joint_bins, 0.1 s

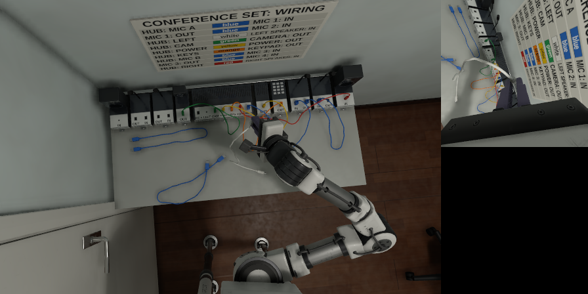R joints 71 99 -49 124 98 -80 -38, 678 17 455, 62 31 -72, 75 2 66, 10. Torso joints 674. Base. Camera 489 109 1319, 13 1 -99, 4 -100 0

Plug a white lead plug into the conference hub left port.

120 131 116 130 117 132 161 0 128 128 128 128
